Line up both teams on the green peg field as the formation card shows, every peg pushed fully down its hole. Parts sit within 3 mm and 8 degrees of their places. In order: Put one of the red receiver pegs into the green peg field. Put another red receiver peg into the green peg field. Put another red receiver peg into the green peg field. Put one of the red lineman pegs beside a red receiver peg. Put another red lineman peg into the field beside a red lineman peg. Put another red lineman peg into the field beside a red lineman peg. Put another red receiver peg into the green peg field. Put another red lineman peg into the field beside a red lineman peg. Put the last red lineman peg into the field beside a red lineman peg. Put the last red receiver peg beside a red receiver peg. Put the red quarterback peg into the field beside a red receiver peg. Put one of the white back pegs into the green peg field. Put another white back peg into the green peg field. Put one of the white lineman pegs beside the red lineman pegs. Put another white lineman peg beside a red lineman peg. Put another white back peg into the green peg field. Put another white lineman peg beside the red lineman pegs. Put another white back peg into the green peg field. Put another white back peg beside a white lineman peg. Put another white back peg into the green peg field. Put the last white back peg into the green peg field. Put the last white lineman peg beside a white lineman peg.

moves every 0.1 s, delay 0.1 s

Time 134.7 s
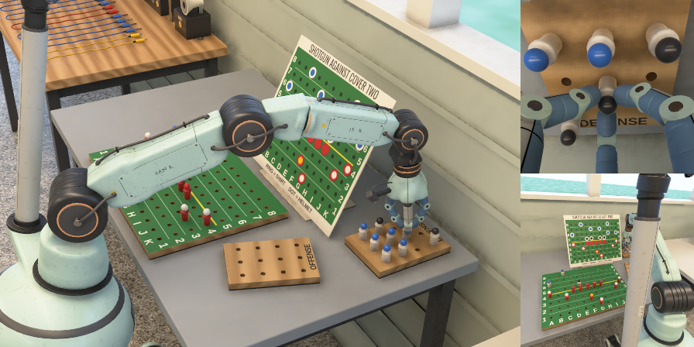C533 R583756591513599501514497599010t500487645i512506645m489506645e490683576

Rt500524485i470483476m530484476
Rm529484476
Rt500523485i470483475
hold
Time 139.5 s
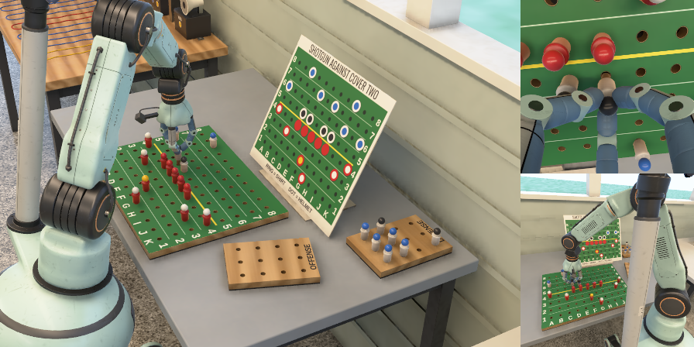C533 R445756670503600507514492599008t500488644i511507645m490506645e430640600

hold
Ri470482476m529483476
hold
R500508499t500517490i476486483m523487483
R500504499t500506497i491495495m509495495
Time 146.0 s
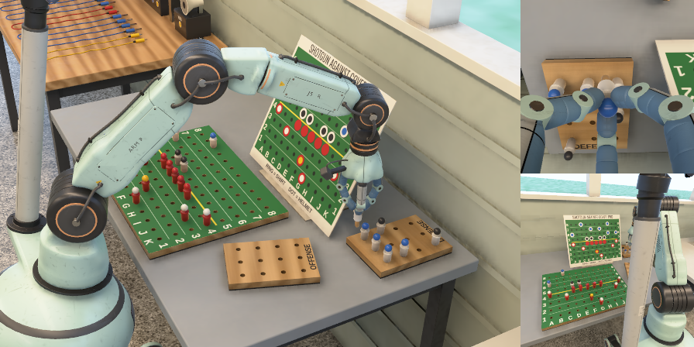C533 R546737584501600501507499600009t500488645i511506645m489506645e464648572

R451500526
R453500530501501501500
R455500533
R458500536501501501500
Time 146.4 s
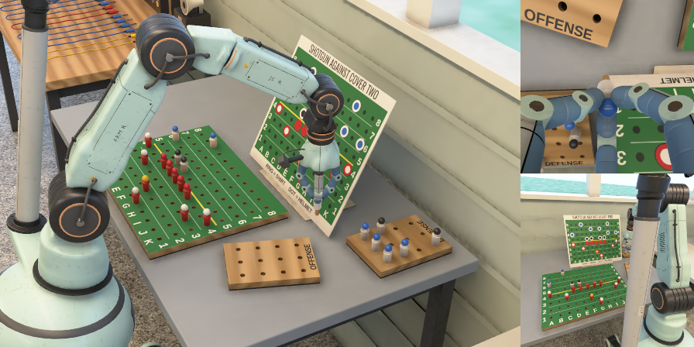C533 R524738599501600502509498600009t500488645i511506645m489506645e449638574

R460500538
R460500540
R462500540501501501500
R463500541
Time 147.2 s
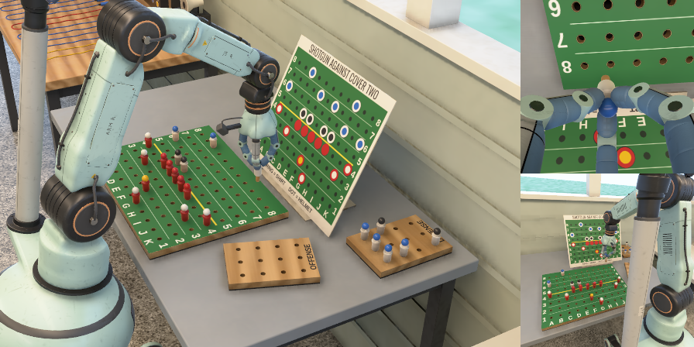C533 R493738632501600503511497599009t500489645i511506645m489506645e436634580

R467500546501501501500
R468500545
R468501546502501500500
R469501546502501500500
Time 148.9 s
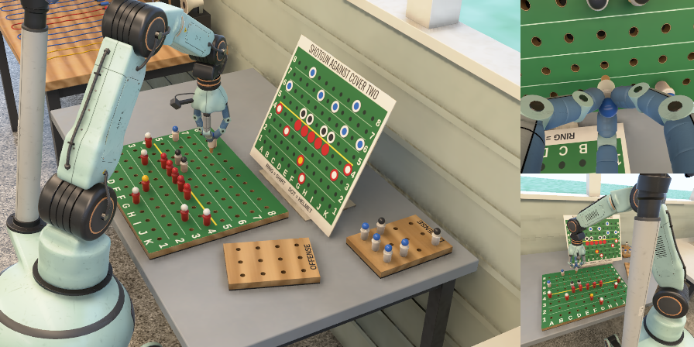C533 R467749670501600506514494599009t500489645i511506645m489506645e437641599

R499528499500500500500
R500528500
R500519500
Rt500523485i469483475m530483475
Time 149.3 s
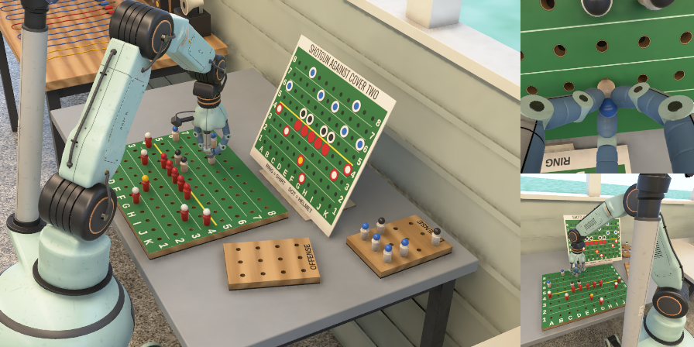C533 R467757670501600507514493599008t500489644i511506645m489506645e438644602

hold
hold
R500505500t500512494i483491490m517491490
R500501500t500501500i499500500m501500500
R500501500t500498500i502501500m498501500
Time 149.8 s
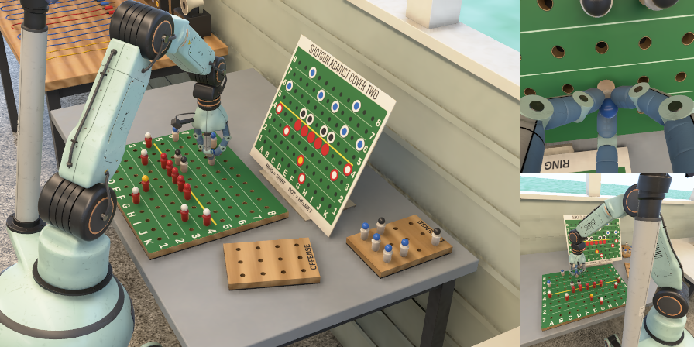C533 R467757670501600507514493599010t500488645i512506645m488507645e438644602

R500501500t500496500i503502500m497502500
Rt500493500i505503500m495503500
Rt500491501i506504501m494504501
Rt500492501
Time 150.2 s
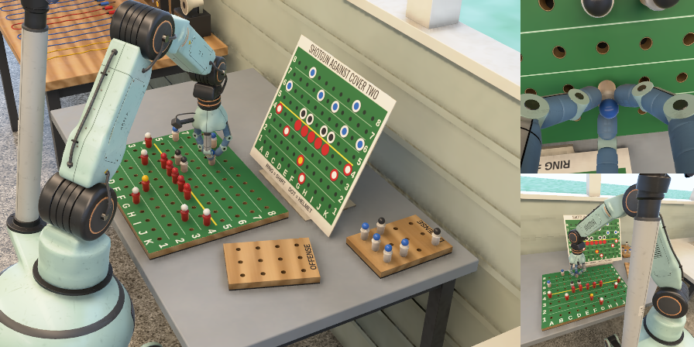C533 R467757670501600506514494599019t500483645i516508645m485509645e438644602

R500497500t500496501m497502501
R500484499
R502471494t500500501
R508471478
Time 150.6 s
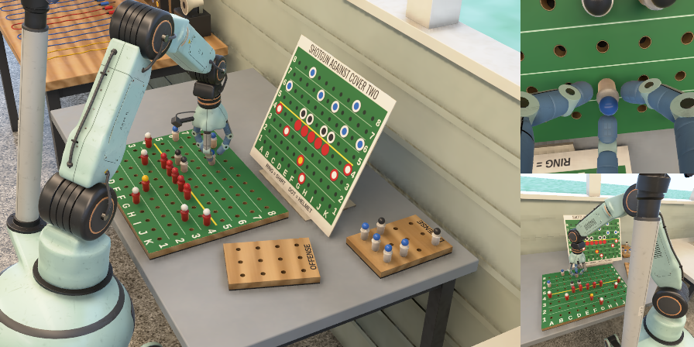C533 R467753670501600506514494599029t500477646i519511646m481511646e437641599

R515480462501499501500
R519490454
R521496451
R521499451500499501500
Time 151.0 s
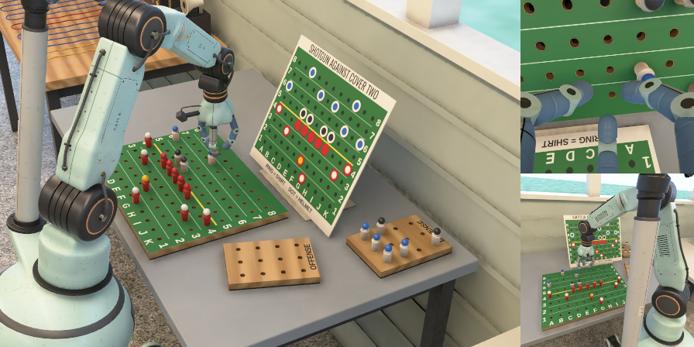C533 R473745653500600508513492599029t500477647i519511646m481512646e435635586

R522500451
R523500451501499500500
R523500453501499500500
R525500453500499501500
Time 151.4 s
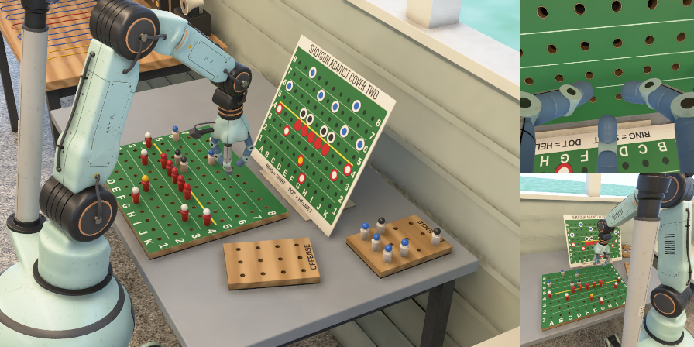C533 R483745632499600510512490599029t500477647i519511646m481512646e433632576

R526500453
R527500454500499500500
R529500455500499500500
R530500456
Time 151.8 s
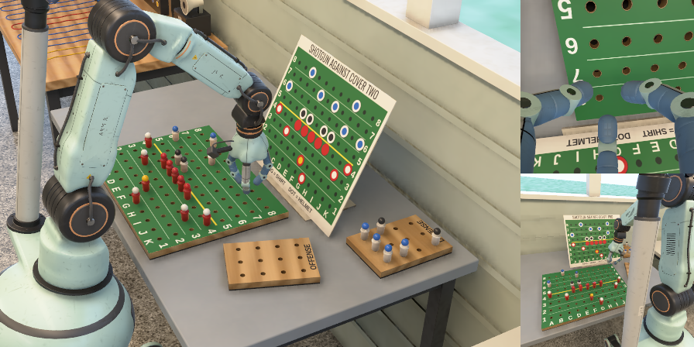C533 R494745612498599511510489599029t500477647i519511646m481512646e434632573

R532501457500500501500
R534501460500499501500
R537500461500499500500
R541500464500499500500
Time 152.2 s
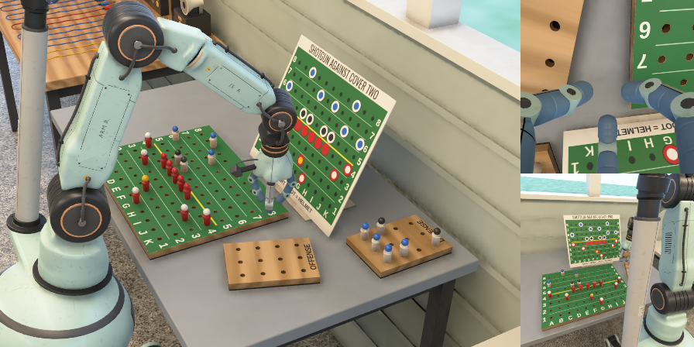C533 R508745594496599512509489599029t500477647i519511646m481512646e442634571

R543501469500499500500
R546501474500499500500
R548500480501500500500
R551500489501500500500
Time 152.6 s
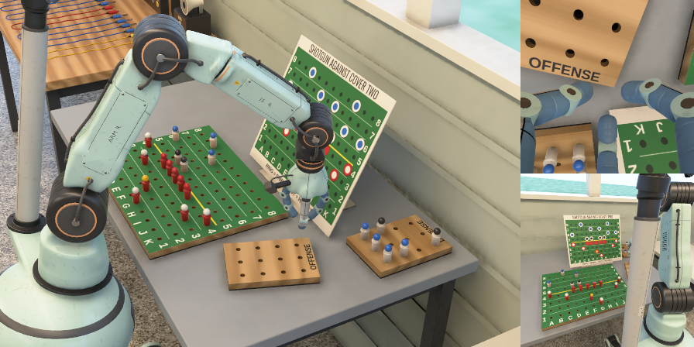C533 R530745580494599513508487599029t500477647i519511646m481512646e457642569

R553501497501499500500
R552502507
R550502515500499500500
R547504523501499500500
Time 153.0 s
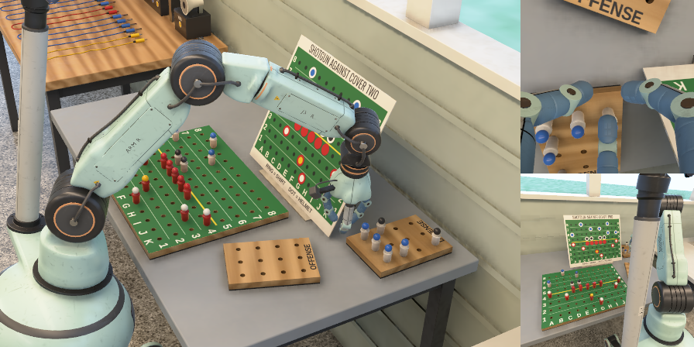C533 R552745582493599514507487599029t500477647i519511646m481512646e474657569

R544506527501499500500
R536506527501499500500
R528506522
R515503513
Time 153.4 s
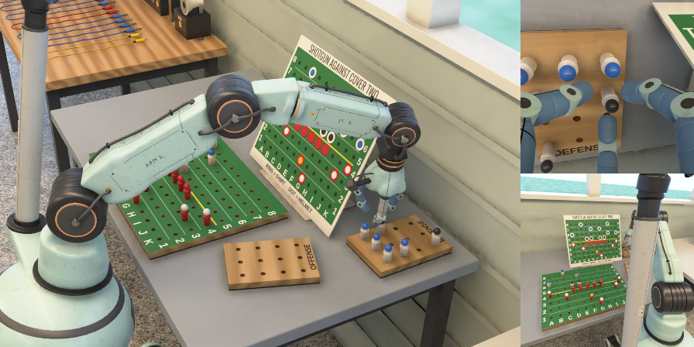C533 R567748592491599514506486599029t500477647i519511646m481512646e488676573

R505501505501500500500
hold
hold
hold
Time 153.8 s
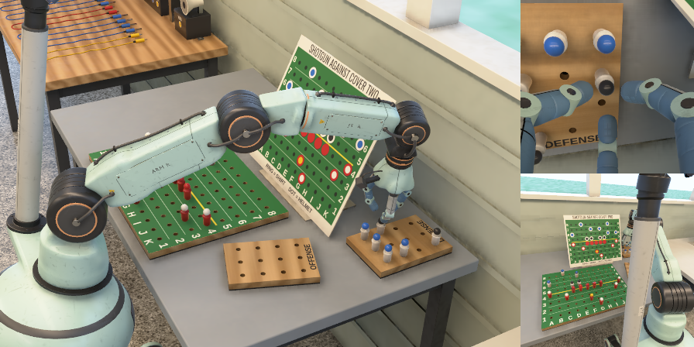C533 R569748594491598515506485599029t500477647i519511646m481512646e489679573

hold
R500510502
R500519503t500506500i496498500m505497500
R500520503t500512500i490495500m510494500
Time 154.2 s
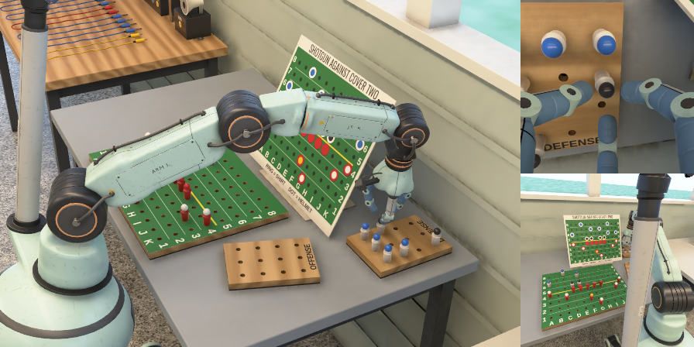C533 R569753595491598515506485599025t500480647i518510646m482511647e489680573

R500513502i490495500
R499507501t500507497i491495496m509494496
R499503501t500515491i481489487m519489487
Rt500519487i475485481m525486481
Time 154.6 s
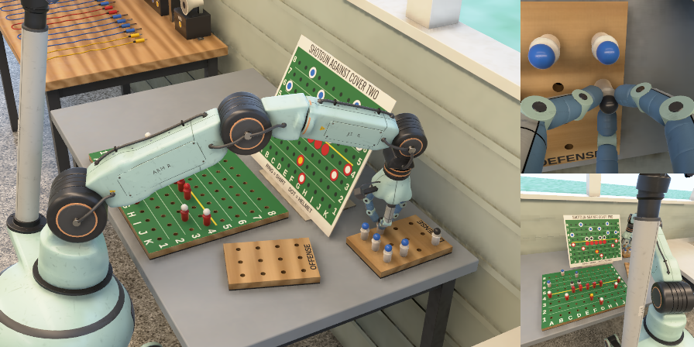C533 R569756595492598515506485599010t500488645i512508646m488505645e489681574

Rt500520488
R501497500t500523485i470481475m530486477
R502483497t500523485i469480473m531487476
R501469493m532487476
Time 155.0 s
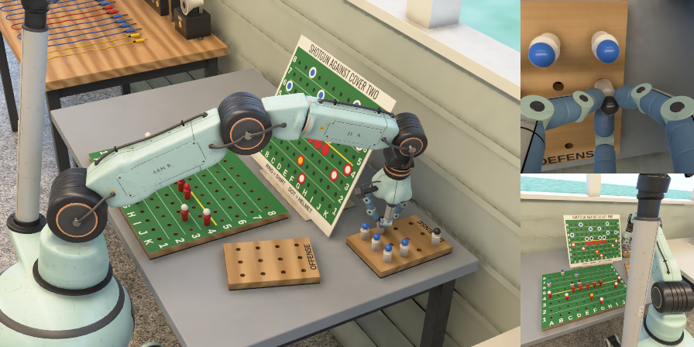C533 R570751594492598515506485599009t500489644i512508645m488504645e489680573

R494461485500500499500
R486463476
R476474467
R469487461499500500500t500522486i469481474m531488476
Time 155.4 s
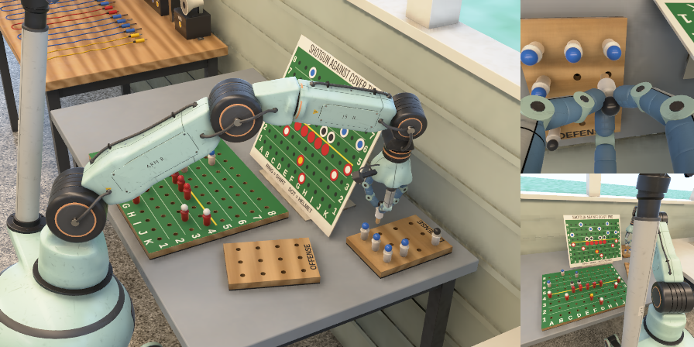C533 R562738583493599515506485599008t500490644i513507646m489504645e482667569

R462495461
R456499466499500500500m532489476
R452500476499500500500
R448500484498500500500
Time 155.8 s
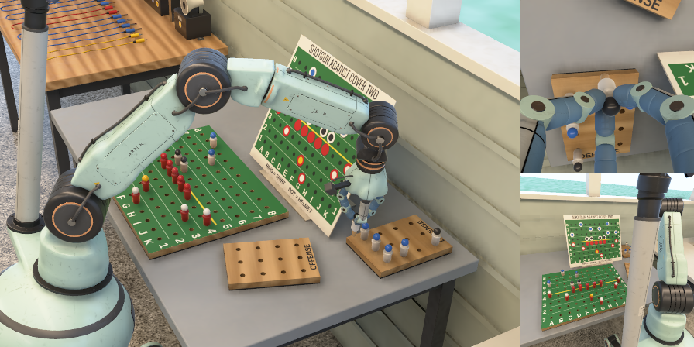C533 R546738571494599514506486599008t500490644i513507646m489504645e467649564

R446500496
R446500506499500500500t500521487i468481473m532490476
R448499515499500500500
R450499522
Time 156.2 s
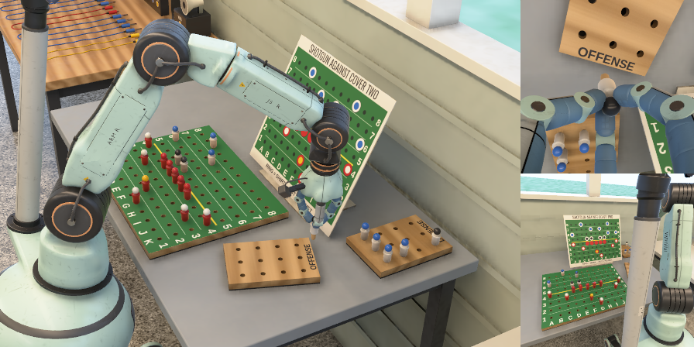C533 R523738572495599513506487599008t500490644i513507646m489504645e448637566

R452500528499500500500
R455500531t500520487m533491475
R457500534
R460500537
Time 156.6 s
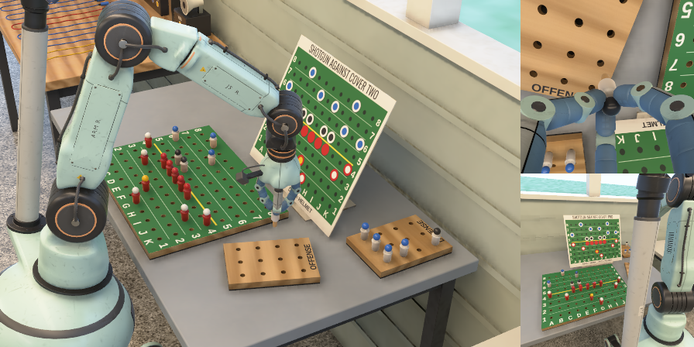C533 R503738585496599512506489599008t500490644i513507646m489505645e432630568

R461499539499500500500
R462499541
R463500542t500520488i467481472m533491476
R465500542500500500500
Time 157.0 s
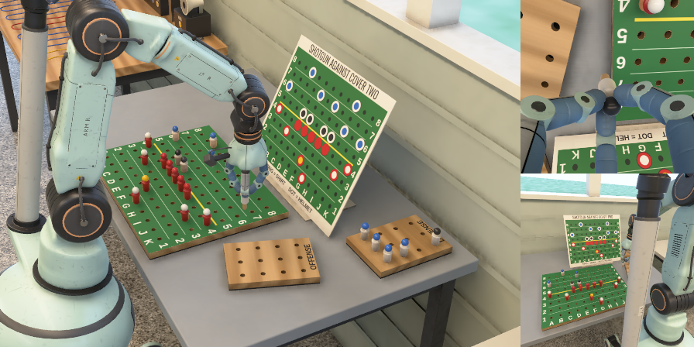C533 R484738604497599510506490599008t500490644i513507646m490505645e422628567

R466500544
R466500545
R468501545500500500500t500518489m533492477
R469502545
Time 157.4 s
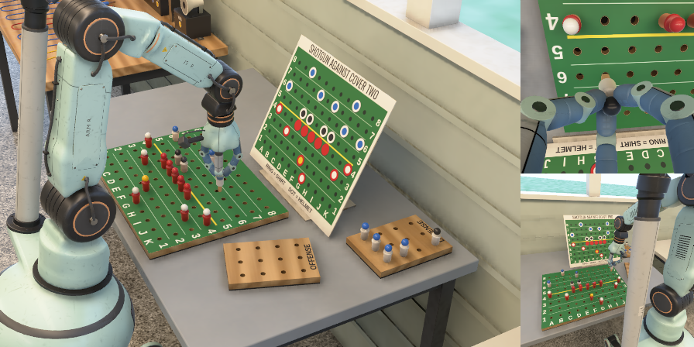C533 R472738621498600509506491599008t500491644i513507646m490505645e421627566

R474503539
R479503532500500500500t500517490i468482473m532493478
R489501519
hold
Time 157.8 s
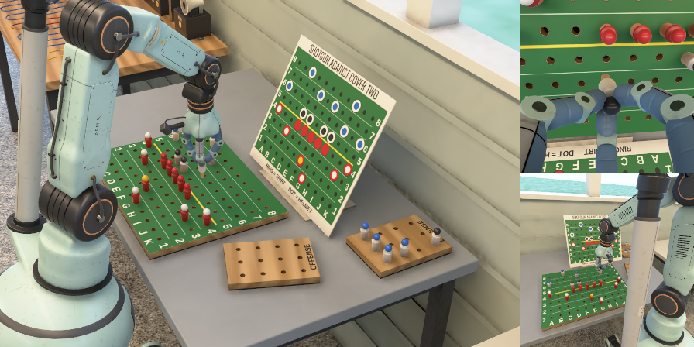C533 R463739634499600508506492599008t500490644i514507646m490505645e424628569

hold
hold
R501516499502500501500
R501531498t501516491i467483473m531493479
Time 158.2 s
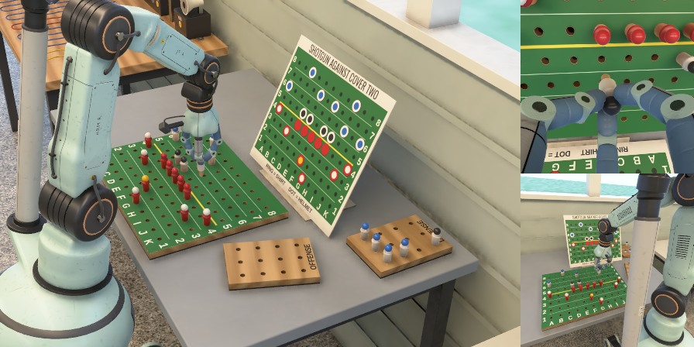C533 R463741634498599510506490599008t500490644i514507646m490506645e424629570

R501533498501500501500
R501528499
R500528499
R500528499t501515491m530493479
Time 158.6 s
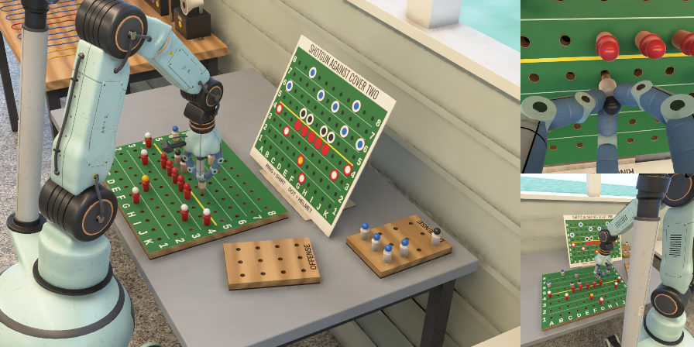C533 R463756634497599511506489599008t500491645i514507646m490506645e430631577

R500518500
R500510500t500519487i470484478m526485479
Rt500521486i467483476m528483477
hold
R499509500t500516490i474486483m523487484
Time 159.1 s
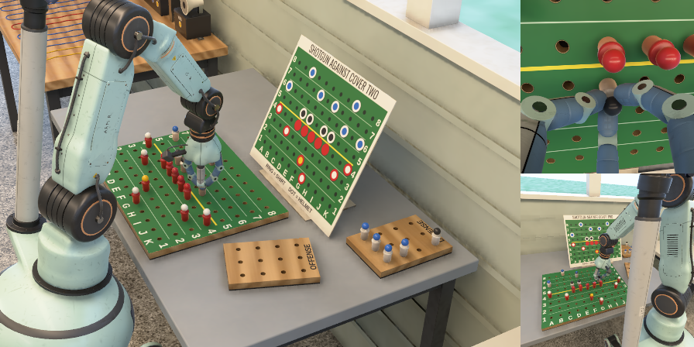C533 R463757634497599512506488599008t500491644i515507645m490506644e431632578

R499505500t500506497i490495496m508495496
R499501500t500499500i501500500m499501500
R500500500t500497500i503501500m497502500
R500500500t500495500i504502500m496503500
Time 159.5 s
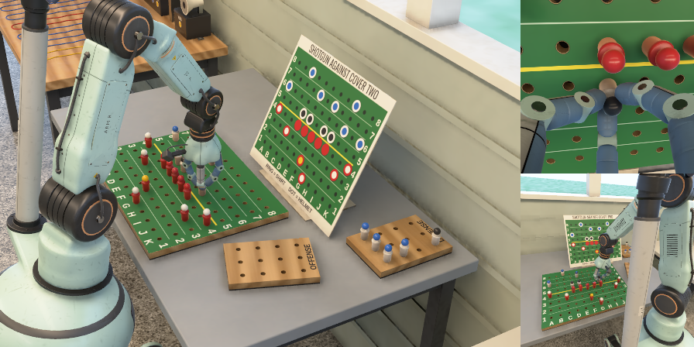C533 R463757634497599511506489599013t500489644i517508646m488507645e431632578

Rt500489501i505504500m493504501
Rt500488502i505504500m493504501
Rt500492502i501502501m495503502
R500497500
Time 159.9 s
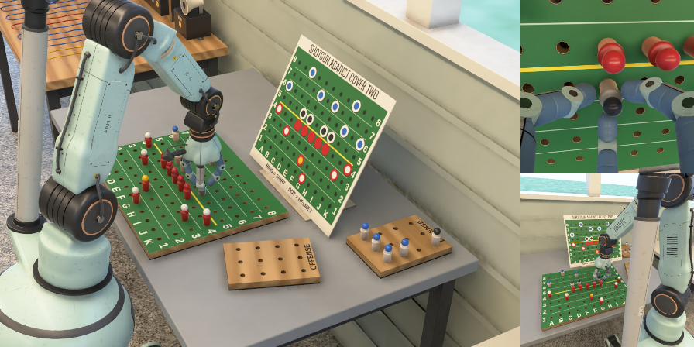C533 R463757634497599511506489599029t500478646i521511646m482511646e431632578

R501483499m498501501
R505470495m499500500
R517471482
R530481470499500500500
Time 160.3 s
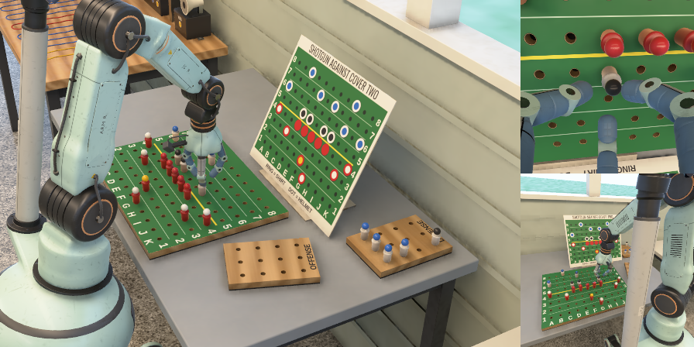C533 R466747630497599511506489599029t500477646i520511647m480511646e426629572

R539491465498500500500
R542497463498500499500
R543500463498500499500
R544500465498500499500
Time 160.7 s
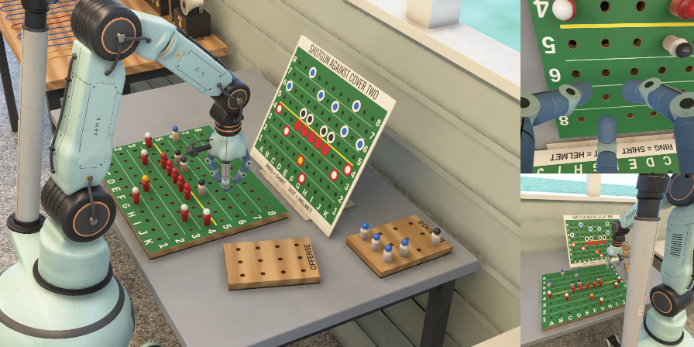C533 R486745613498600509506491599029t500477646i520511647m480511646e428630571

R546501467497500499500
R548501468
R548501471498500499500
R549501472498500499500
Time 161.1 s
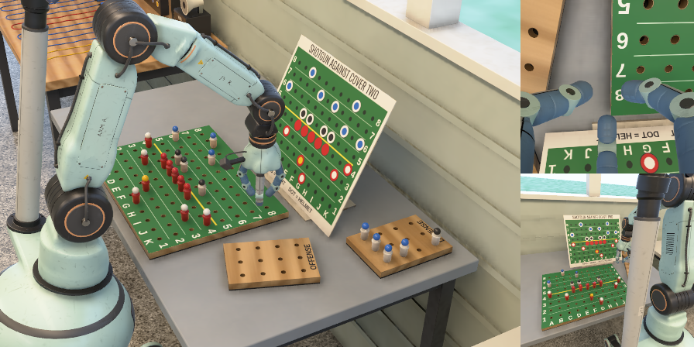C533 R504745601498600507506493600029t500477646i520511647m480511646e438633573

R550502474497500499500
R551501476
R552501479498500499500
R552501480498500499500
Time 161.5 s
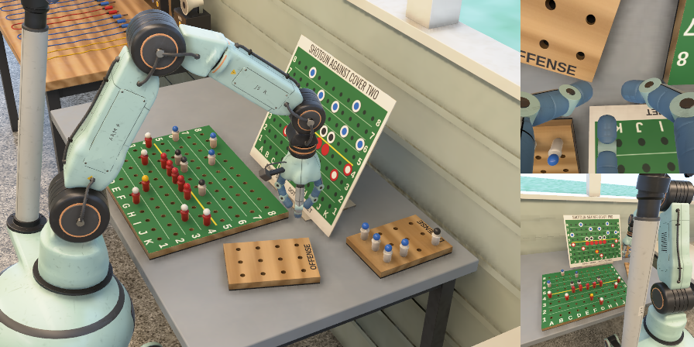C533 R526745591498600504505496600029t500477646i520511647m480511646e453640573

R552502482498500499500
R553502484
R554504486498500498500
R553506487
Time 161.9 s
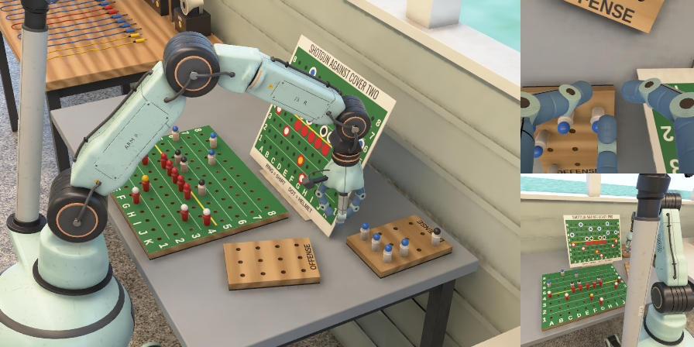C533 R549746583499600502505498600029t500477646i520511647m480511646e469652572

R545507491498500499500
R535507494
R520505497
hold
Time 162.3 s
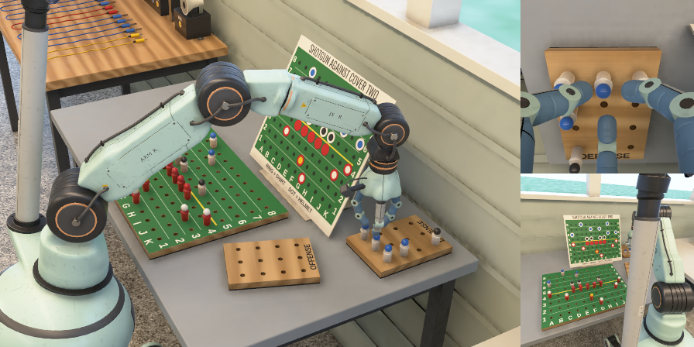C533 R564748580499600500505500600029t500477646i520511647m480511646e480665571

hold
R500499501500500499500
R500501501
R500510501
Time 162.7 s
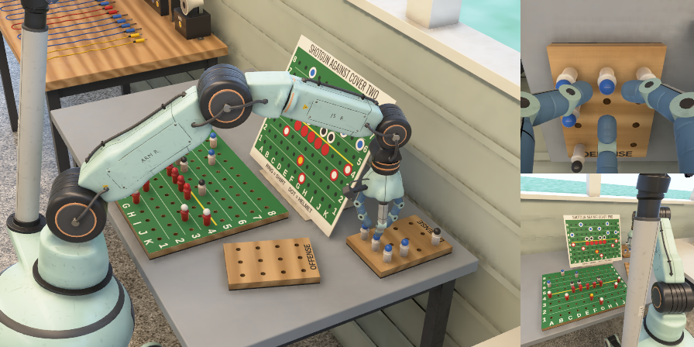C533 R564749580500600500505500600029t500477646i520511647m480511646e480664571

R501518501t500505500i494497500m505497500
R501519501t500511500i490494500m510494500
R500514501t500511500
R499507500t500507497i490495495m509495496
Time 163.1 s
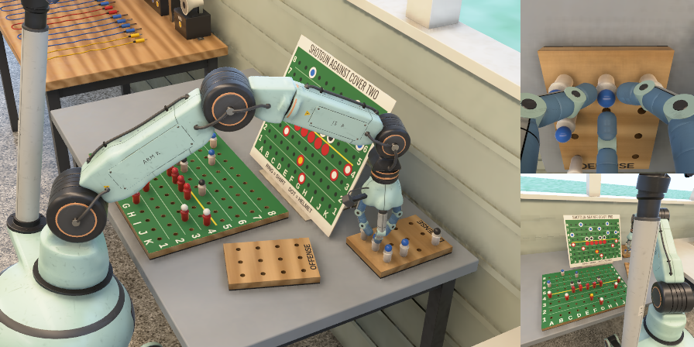C533 R564755580500600500505500600014t500485647i513507647m487507647e482667572

Rt500515492i479488486m520489487
R500500500t500522486i470483476m528484477
Rm528485478
R500498500t500524485i469482474m530484475
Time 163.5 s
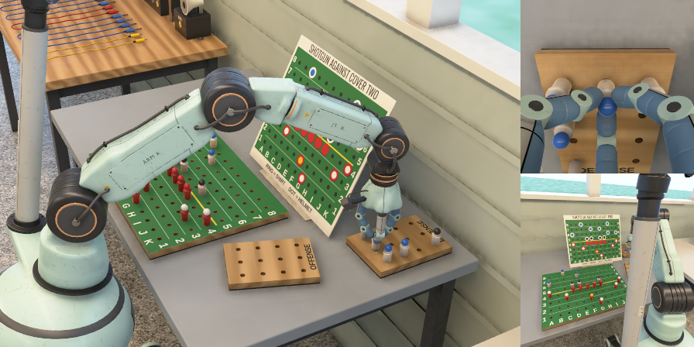C533 R564756580500600500505500600009t500488645i511506646m489506645e482667572

R500484500t500523485m530484476
R499469501
R489462504500501500500
R476463509
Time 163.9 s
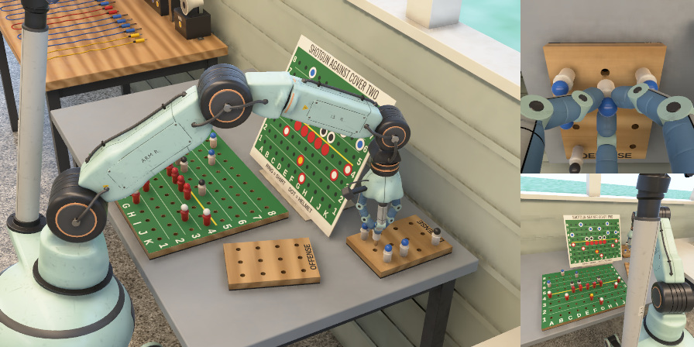C533 R562745581500600500506500600008t500488645i511506646m489506645e478662572

R464475515501502500500
R456487519
R454495521501502501500
R453498524501502501500
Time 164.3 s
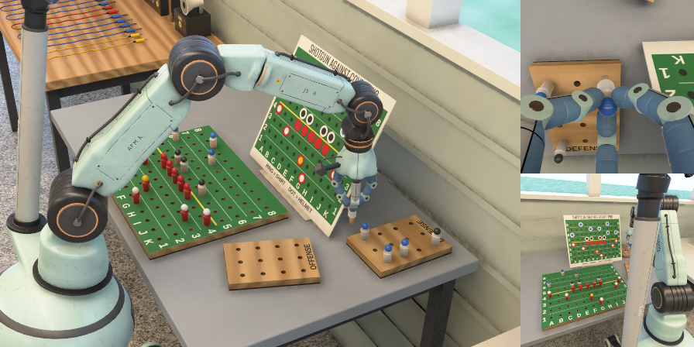C533 R542738590501600502509498600008t500488645i511506646m489506645e463648574

R453500526500502501500
R454500526500502501500
R456499528501502501500
R457499530501503500500
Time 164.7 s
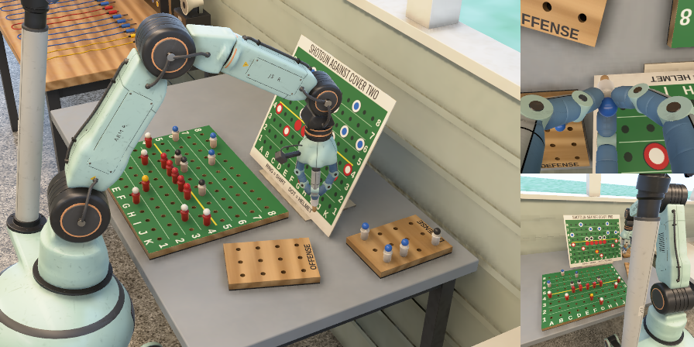C533 R525738600501600502512498599008t500488645i511506646m489506645e449639576

R458500532501503500500
R460500532501502501500
R461500534501502501500
R462500535501502501500
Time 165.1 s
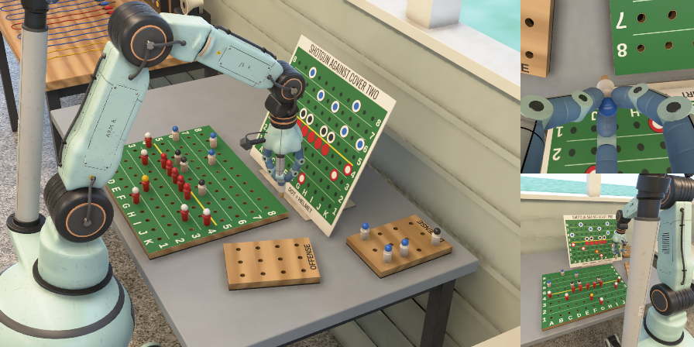C533 R507738615501600503516497599008t500488645i511506646m489506645e439634576

R463500537501502501500
R464499538502502501500
R465500539
R467500540501502500500
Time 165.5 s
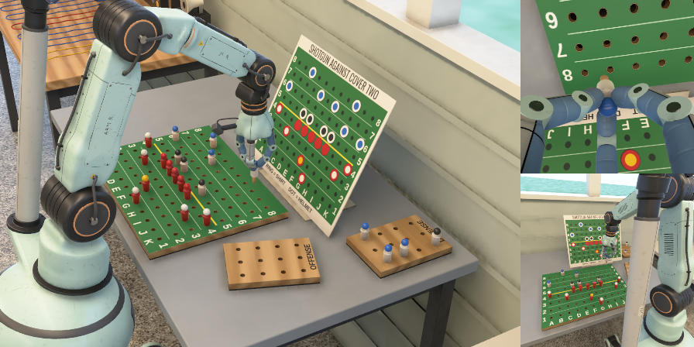C533 R489738633501600504518496598008t500488645i511506646m489506645e435633578

R468502542501502500500
R469502542501502501500m530485476
R475502536501502501500
R481503529502502501500
